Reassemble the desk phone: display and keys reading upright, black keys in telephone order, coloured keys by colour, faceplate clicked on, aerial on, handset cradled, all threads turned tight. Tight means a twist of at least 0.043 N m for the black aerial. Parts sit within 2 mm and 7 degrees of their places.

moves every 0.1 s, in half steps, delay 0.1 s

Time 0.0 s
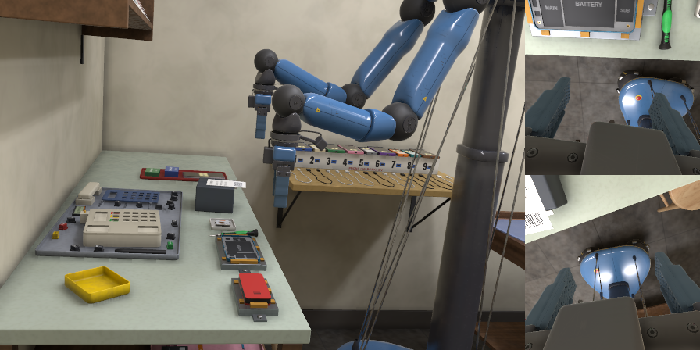C512 R502562679500600500499500600094e575527702 L515583559500600500499500600094e587534593

hold
B501501497
B502504490
R500500500 L500500500 B504509481
B507513472
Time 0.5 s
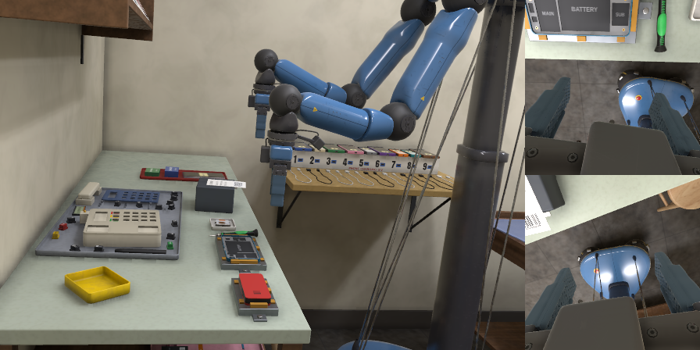C512 R502562681500600500501500600094e575527702 L513583561500600500501500600094e586534593

B510517462
B512521454
B514524446
B516526440
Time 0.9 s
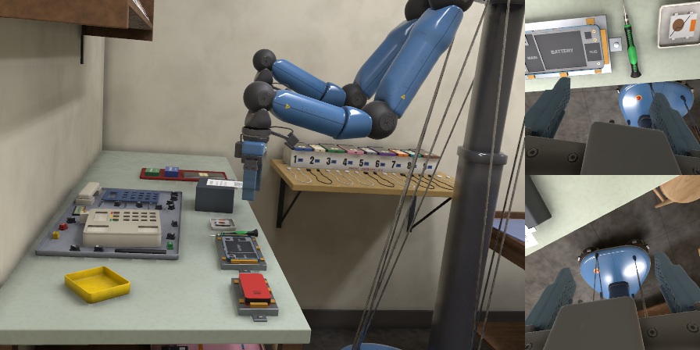C512 R500562690500600500514500599094e575527703 L496583570500600500514500599094e574534592

B518529433
B519531429
B519532425
B520533423
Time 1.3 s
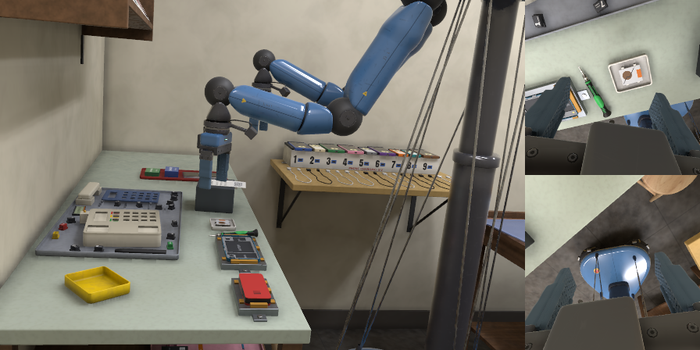C512 R501562707500600500535500594094e576527703 L471583591500600500535500594094e553534596

B521534422
B521533422
B521533423
B520532426
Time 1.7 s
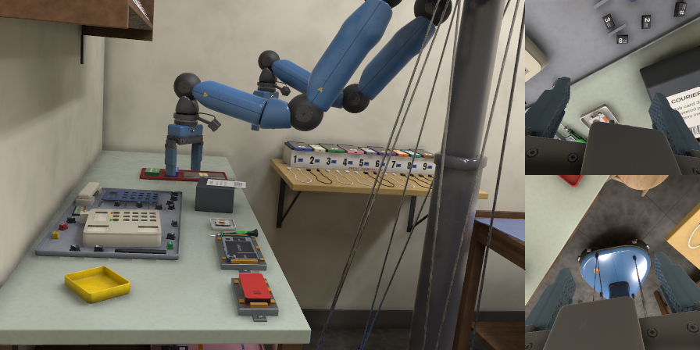C512 R505562724500600500554500584094e578527704 L451583616500600500554500584094e529534605

B519531429
B517528434
B515526440
B513523446
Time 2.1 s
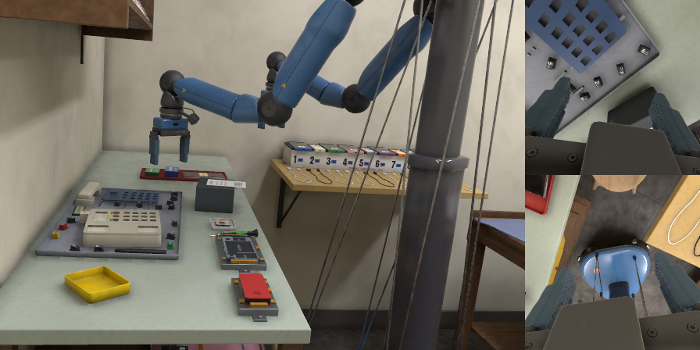C512 R513562741500600500573500569094e579527704 L435583650500600500573500569094e510534618

B512520454
B510517463
B507513471
B504508480
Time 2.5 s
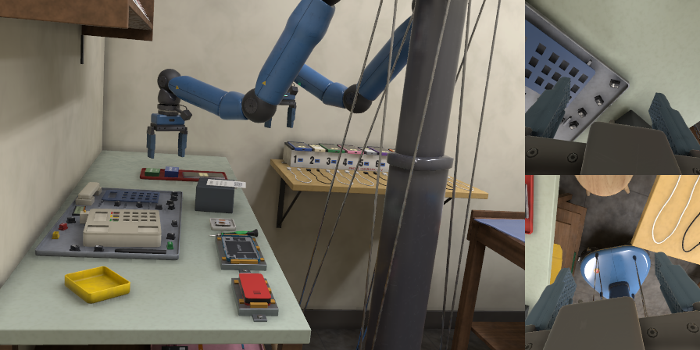C512 R519562750500600500581500558094e580527704 L430583670500600500581500558094e499534629

B502504491
hold
hold
hold
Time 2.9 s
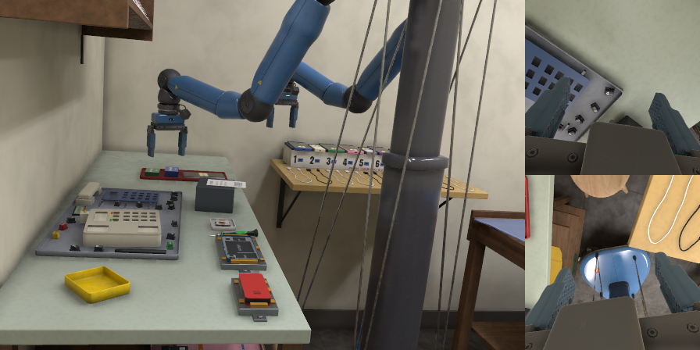C512 R521562751500600500583500556094e581527704 L429583673500600500583500556094e497534632

hold
hold
L492502485
L481502465
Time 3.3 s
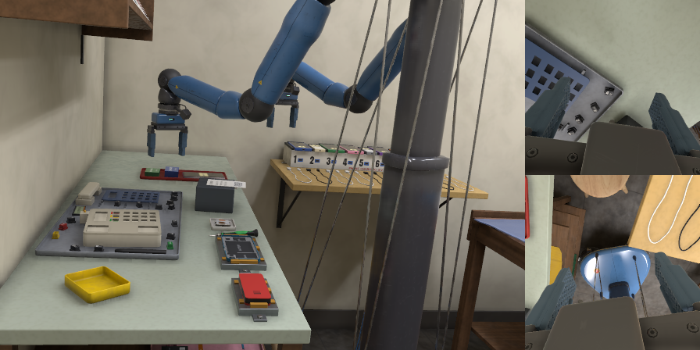C512 R521562751500600500583500556094e581527703 L429583673500600500583500556094e497534632

L466504438
L454508416
L444512398
L438512390
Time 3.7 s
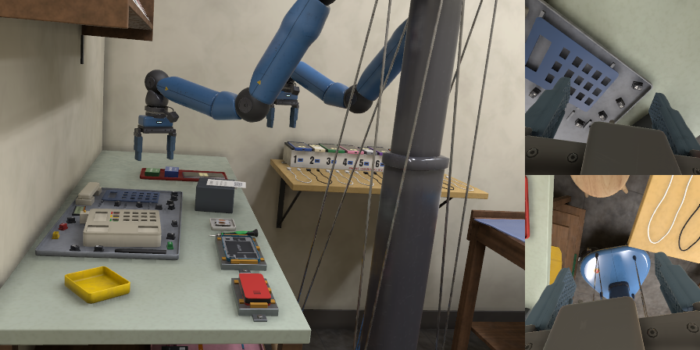C512 R521562751500600500583500556094e581527704 L421585658500600500583500556094e494533628

L437510388
L437510388
L437510388
L437510388
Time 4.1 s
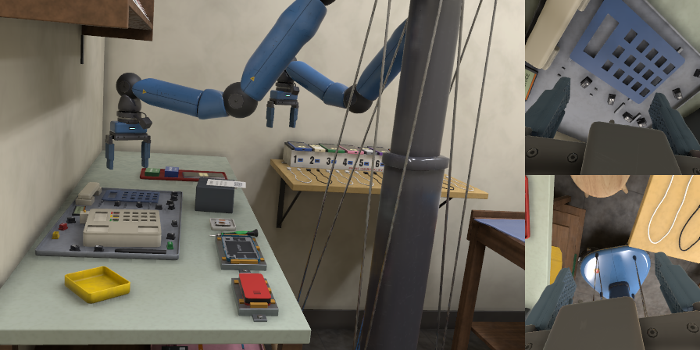C512 R521562751500600500583500556094e581527703 L406588633500600500583499556094e486530620

L437510388
L440512393
L448520406
L455528425
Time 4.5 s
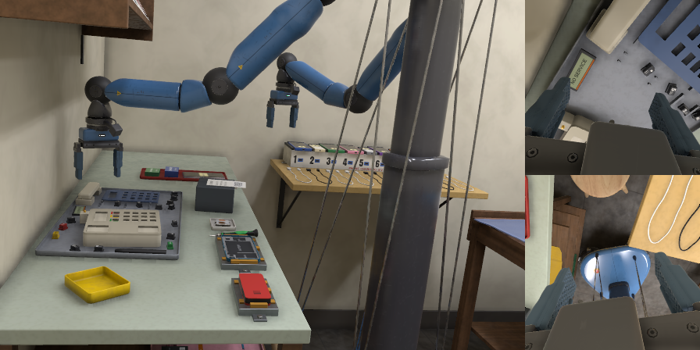C512 R521562751500600500583500556094e581527703 L392591608501600500583499556094e473522611

L474532455
L489530482
L497520497
L499506502
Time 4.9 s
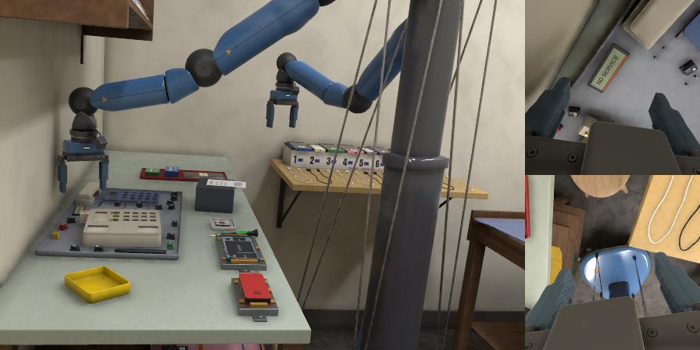C512 R521562751500600500583500556094e581527703 L387598600500600500583499556094e462511605

hold
hold
hold
R500502500 L500498500
R500510500e500510500 Le508520500
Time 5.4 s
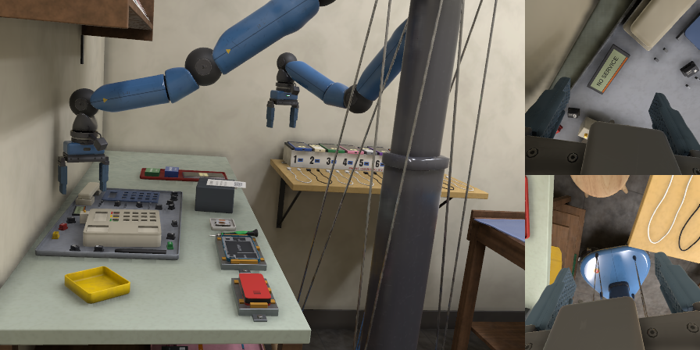C512 R521562751500600500583500556094e581527704 L387598600500600500583500556094e462510606

R500518500e500520500 L500498500e512536501
R502524501e500528500 Le514544502
R500528500e500532500 Le512546501
R500534500e500536500 L500498500e510548501
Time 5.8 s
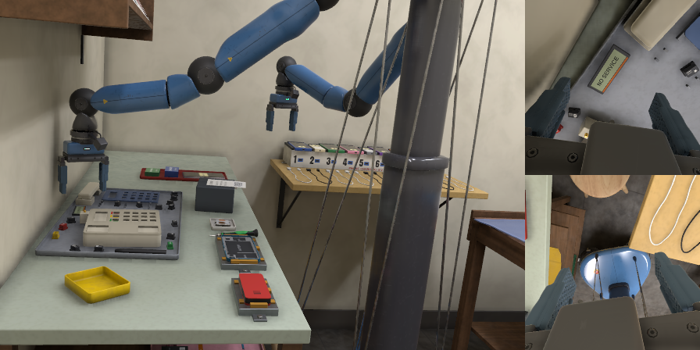C512 R521566751500600500583500556094e581531704 L387598600500600500583500556094e464517606

R500536500e500536500 Le510548501
R500536500e500538500 Le508546500
R500536500e500536500 Le504542499
R501532498e500534500 Le504536501
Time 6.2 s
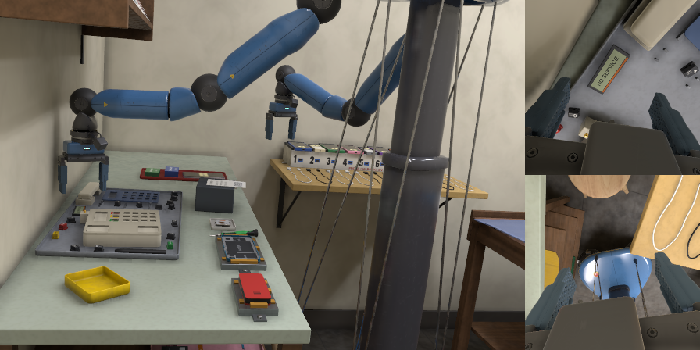C512 R521574751500600500583500556094e581539704 L387598600500600500583500556094e466528606

R502528499e500530500 Le502530501
R502522501e500524500 L502502501e500524500
R500516500e500516500 Le500516500
R500508500e500508500
